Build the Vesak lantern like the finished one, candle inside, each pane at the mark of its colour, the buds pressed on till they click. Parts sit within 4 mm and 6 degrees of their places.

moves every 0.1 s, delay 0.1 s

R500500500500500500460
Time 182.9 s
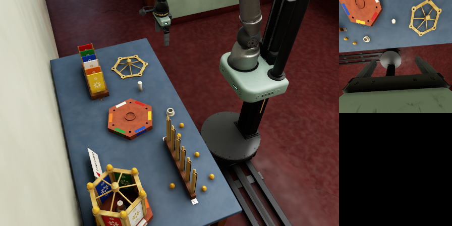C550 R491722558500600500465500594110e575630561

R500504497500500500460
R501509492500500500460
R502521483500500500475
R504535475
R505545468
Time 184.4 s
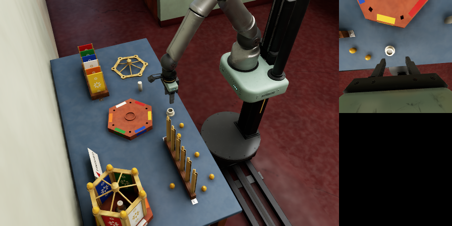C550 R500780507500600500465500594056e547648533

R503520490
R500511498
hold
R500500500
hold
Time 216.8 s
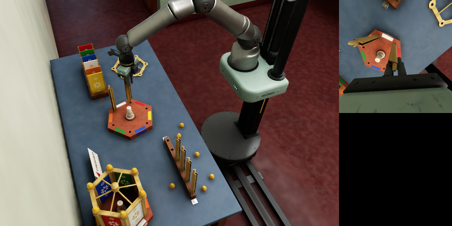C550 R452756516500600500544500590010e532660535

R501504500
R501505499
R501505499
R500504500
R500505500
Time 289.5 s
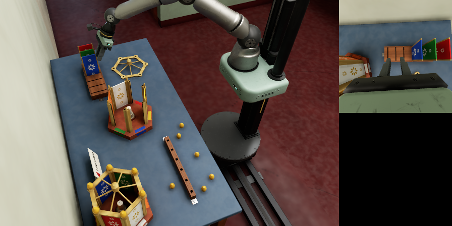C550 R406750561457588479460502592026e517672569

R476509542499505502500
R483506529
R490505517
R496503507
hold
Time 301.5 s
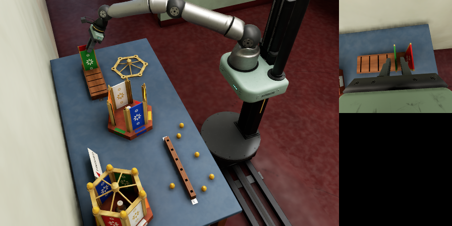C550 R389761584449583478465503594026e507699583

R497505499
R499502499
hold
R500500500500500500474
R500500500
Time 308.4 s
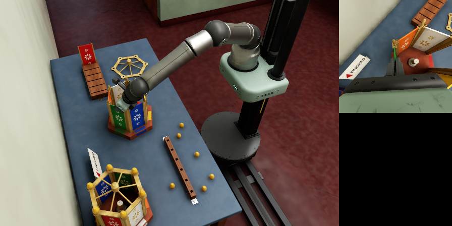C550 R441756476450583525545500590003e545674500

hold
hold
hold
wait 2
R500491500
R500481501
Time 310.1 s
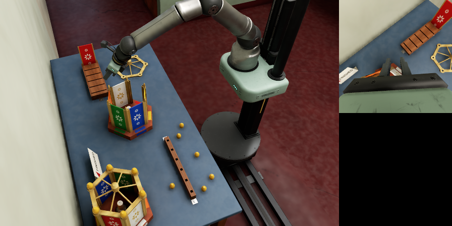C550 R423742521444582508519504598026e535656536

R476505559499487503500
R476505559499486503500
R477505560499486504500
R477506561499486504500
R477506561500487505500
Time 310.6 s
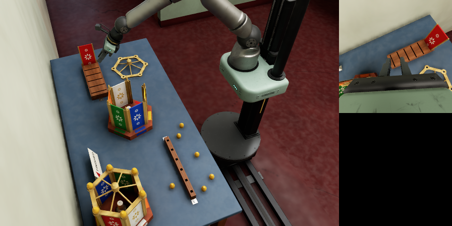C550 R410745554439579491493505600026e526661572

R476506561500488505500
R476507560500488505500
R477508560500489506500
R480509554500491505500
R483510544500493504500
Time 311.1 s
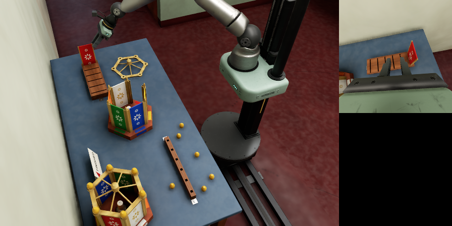C550 R398749584436573478472504596026e522677598

R489510529500496503500
R494509516
R497505506
R499502501500500500500
hold
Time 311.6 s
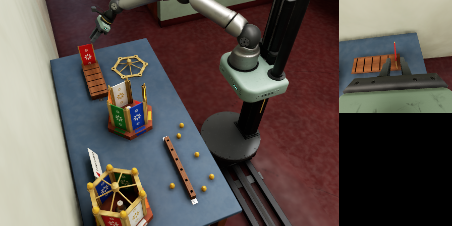C550 R393753599434571474466503594026e519690607

hold
hold
R494507498
R488514495
R483520493500499500500
R482520492
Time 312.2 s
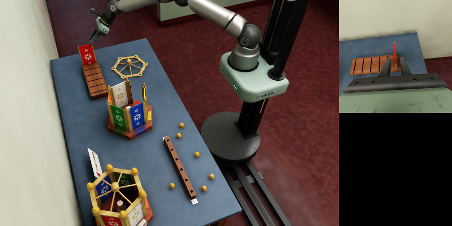C550 R389757597435571474465503594026e515698604

R485518493
R490512495
R495504499
hold
R500500500
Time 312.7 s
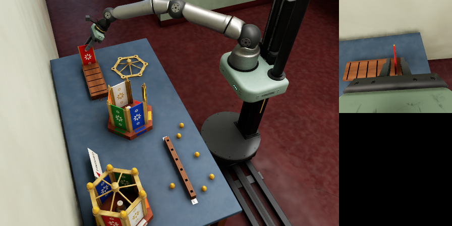C550 R384764595435571473465503593026e510707599

R500500500500500500474
hold
hold
hold
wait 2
R500491500
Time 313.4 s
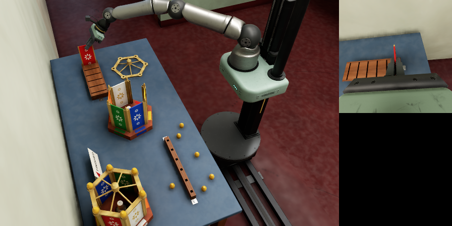C550 R384764595435571473465503593003e510707599

R500479500
R501462500500501500500
R503449499500502499500
R510441496500505498500
R519441492500508498500
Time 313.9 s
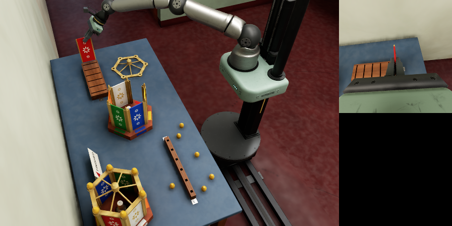C550 R384748595434571474466503594003e512698597

R531446488501509498500e532432498
R540455482501510497500e539431492
R547465475501511497500
R551474472501511497500
R552480469501512498500
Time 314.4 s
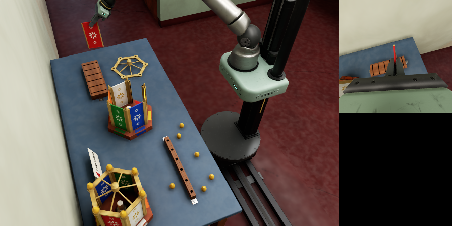C550 R402721586434574487484503599003e530662592

R551484465501513498500
R550487461501513498500
R548489459501513499500
R546490456501513500500
R544491453501513500500
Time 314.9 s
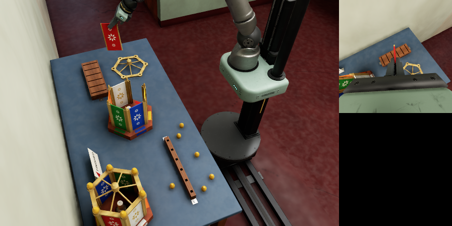C550 R430712567434575505509501600003e554638568

R540492451501513500500
R537493448502512501500
R533493445502511501500
R529494443501511502500
R523498442501510502500e498503483
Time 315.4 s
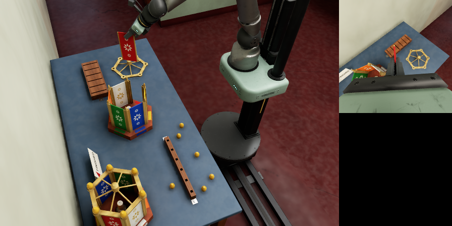C550 R454707536436573523533500594003e571632550

R516503444501509502500
R508513457500507502500
R503521471
R500521487
R499517497500500500500
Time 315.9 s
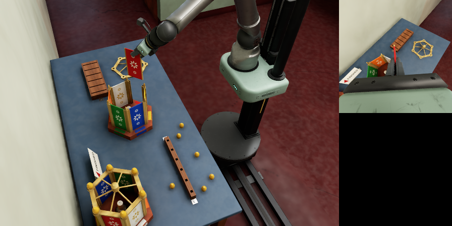C550 R460711513437571531544500590003e566635542

R500510500
hold
hold
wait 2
R499501500
R499503499
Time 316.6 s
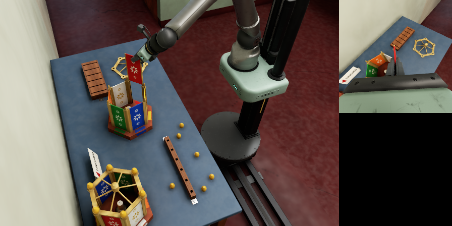C550 R460716512437571531544500590003e565636540

R499504499
R500504500
R500505500
R500505500
R500505500
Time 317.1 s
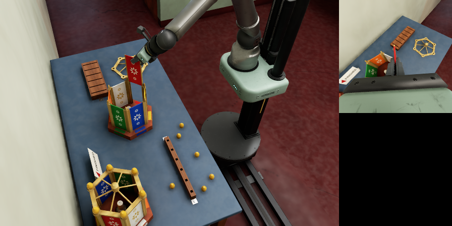C550 R459718512437571531544500590003e564637539

R500505500
R500504500
hold
hold
hold
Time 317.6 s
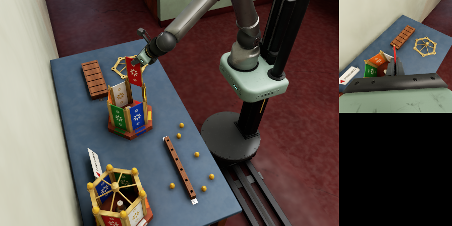C550 R459720512437571531544500590003e563637539

R500509500
R500521500
R500535500
R500545500
R500550500
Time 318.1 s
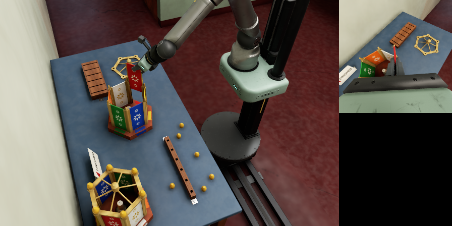C550 R459735512437571532545500590003e558641534

R500549499
R500542500
R501534500
R501523500
R500514500
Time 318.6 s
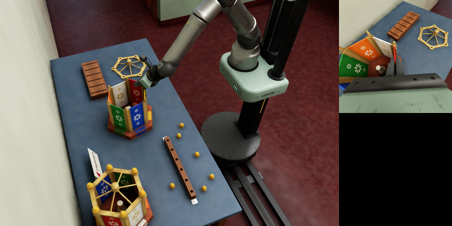C550 R459755512436571531544500590003e551649525

R500508500
hold
R500505500
hold
R500503500
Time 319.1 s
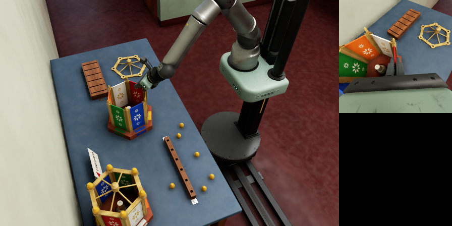C550 R459757512437571531544500590003e550649525

R500501500
R500499499501501501513
hold
R499499500500500500500
hold
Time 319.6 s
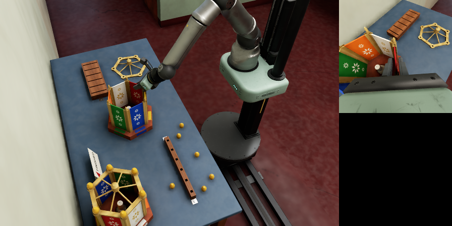C550 R459757512437571532545500589016e550650524

R500499500
hold
hold
hold
R500492500
R500483501
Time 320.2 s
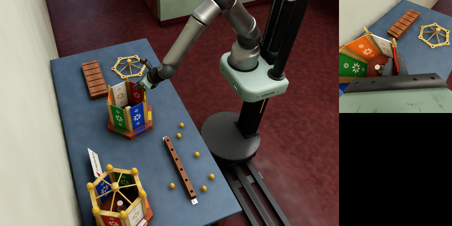C550 R459757512437571532545500589016e551649525

R499474506
R497471513499500498530
R494479528498499495500
R491492542498499492500
R489506552497499490500
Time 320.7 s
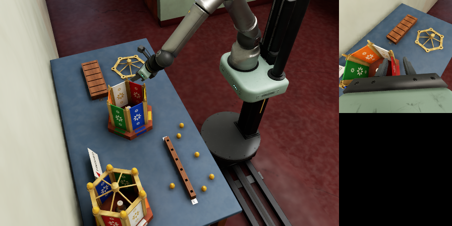C550 R457744521440575530544500590046e554642537

R488514556495498488500
R488519557495497487500
R489521557495497486500e475508546
R490523555494497485500
R489523556494497484500
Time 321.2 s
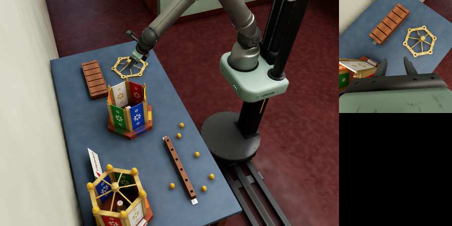C550 R451753552460589520540497592046e542645560

R489524555493497484500
R490525554493497484500
R490526554493497485500
R489527551493497486500
R489526544494497488500e477541537
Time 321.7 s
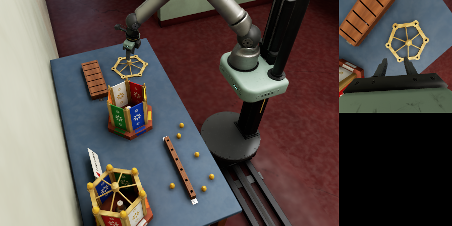C550 R446765579485599507535498594046e530658582

R490524534496498490500e480539527
R493519521498499494500
R495514509
R498507503
R499502501
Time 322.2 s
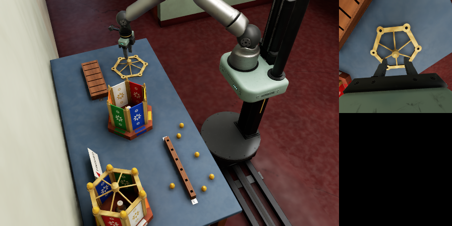C550 R442777595500600500532500595046e521675594

hold
hold
hold
R500507499
R500516499500499500500
R500523499
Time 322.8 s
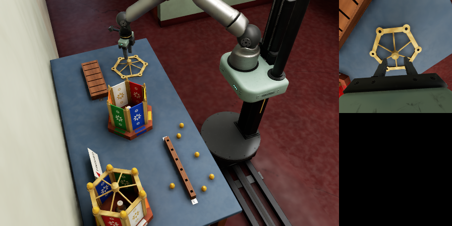C550 R441779595500600500532500595046e521676594

R500524500
R500520500
R499513500
R500506500
hold
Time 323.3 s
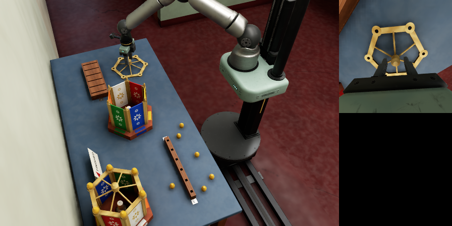C550 R441790595500600500531500595046e517682594

hold
R500500500500500500460
R500500500500500499460
R500500500500500500464
R500500500500500500500
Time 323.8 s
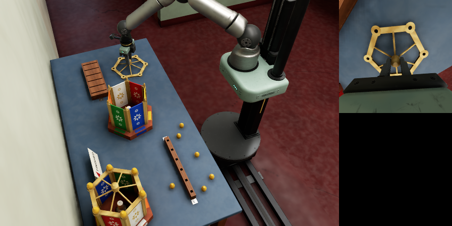C550 R441790595500600500531500595025e517682594

hold
hold
R500492500
R500481499
R502464496500498500500
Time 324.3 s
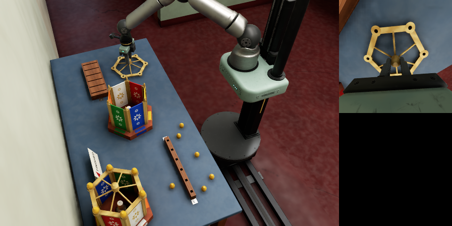C550 R441786595500600500531500595025e518680594

R505452491500497500500
R511446483500496500500e521466494
R515446475500495500500e523465491
R518450468500495499500e523465486
R519455460500494499500e522468482
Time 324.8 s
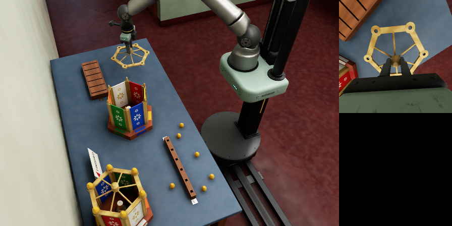C550 R448758584500600500523500597025e530661589

R520460454500494500500e521472480
R519465452500494500500
R517469448500494499500
R515472445499494499500
R512475443499494500500
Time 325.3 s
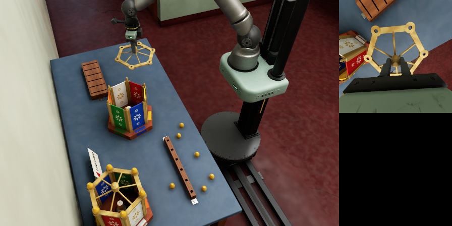C550 R457740559500600500513500599025e538650579

R509478442500494500500
R505482439500494500500
R501484439500495500500e491505478
R496488439500495500500e484511477
R491492438500495500500
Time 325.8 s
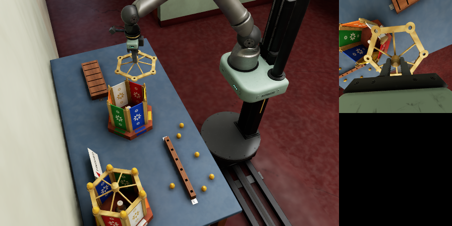C550 R460730526500600500502500600025e539648566

R487497439500495500500
R483502443500496500500
R483511455499497500500
R486518468
R492518484500499501500
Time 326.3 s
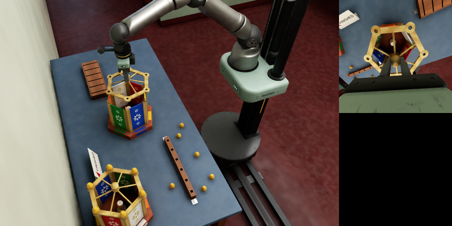C550 R451732495501600500494500600025e524664547

R497515494
R499507500
R500502501
hold
hold
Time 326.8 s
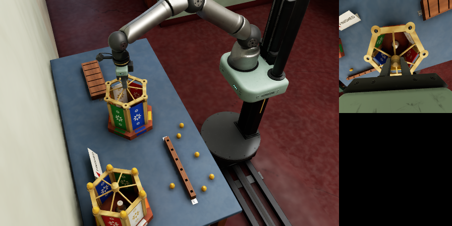C550 R450737494500600501494499600025e523665545

hold
R500500500
R499502500
R499504500499500500500
R499505500
R500504501
R500505500
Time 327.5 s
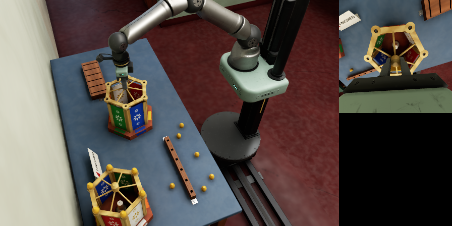C550 R450739494500600500494500600025e523666546

R500504500
R500504500
R500504500
R500505500
R500505500
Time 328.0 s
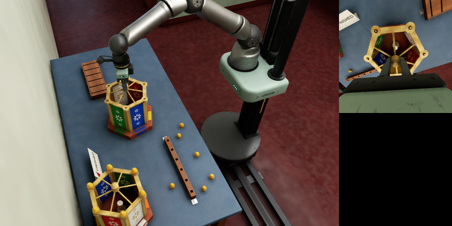C550 R450741494500600500494500600025e522666546

R500504500
R500504500
hold
R500501500
hold
hold
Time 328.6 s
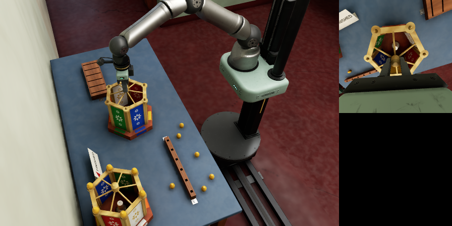C550 R450743494500600500494500600025e522667546

R500501500500500500512
hold
hold
hold
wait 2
R500492500
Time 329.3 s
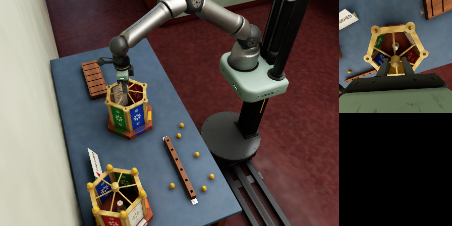C550 R450743494500600500494500600037e522667546

R501484500
R506476499
R513474497500499500505e510487504
R527484495500497500500e516480508
R541497494500496500500e523473510
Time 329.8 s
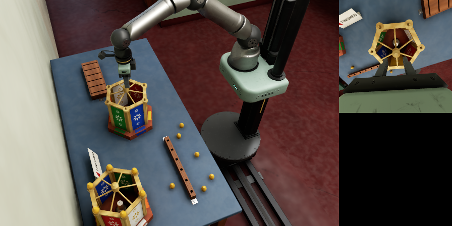C550 R454733493500600500493500600042e525663547

R551509493500496500500
R555519492500495500500
R553526492500494499500
R551530492500493499500
R550534492500494500500
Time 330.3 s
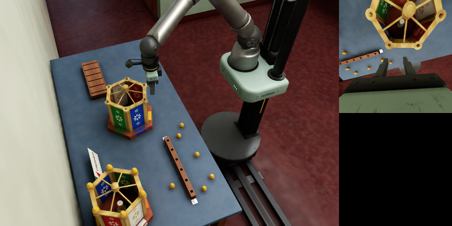C550 R485744488500600500481500598042e540648550

R548537492500494500500
R543541492500493499500e500501492
R539545493500494499500e494506489
R534549494500494500500e490511484
R527550494500495500500
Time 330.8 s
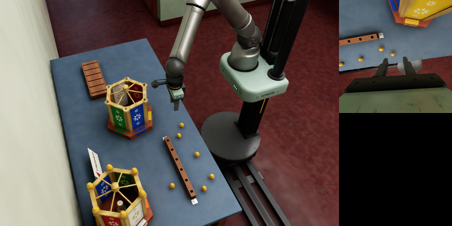C550 R507765484500600500471500596042e542647546

R518547496500496500500
R511540498500497500500
R505528499500498500500
R501517500
R500508500
